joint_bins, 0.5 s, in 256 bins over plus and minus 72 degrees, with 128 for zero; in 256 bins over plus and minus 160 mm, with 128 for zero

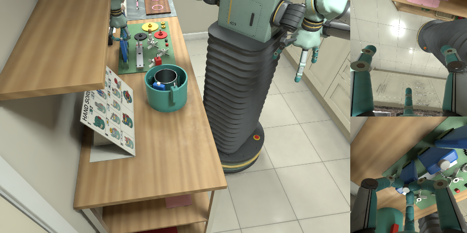R joints 93 80 -91 90 -126 111 -6, 417 -554 1017, 0 0 -100, -94 34 0, 15, tips 0 -19 133, 7 4 130, -15 12 132. L joints 127 74 -88 131 -112 143 -82, 281 340 1200, 0 0 -100, 0 -100 0, 142, tips 0 82 147, 71 -41 147, -71 -41 147. Torso joints 419. Base. Camera 1134 533 1780, -48 -46 -75, -67 74 -3

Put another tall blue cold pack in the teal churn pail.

140 127 130 131 119 147 122 1 128 129 126 129 128 128 128 126 127 128 128 128 128 128 128 128 255 128 128 128 128 128 128 128 128 128 128 128 128 128
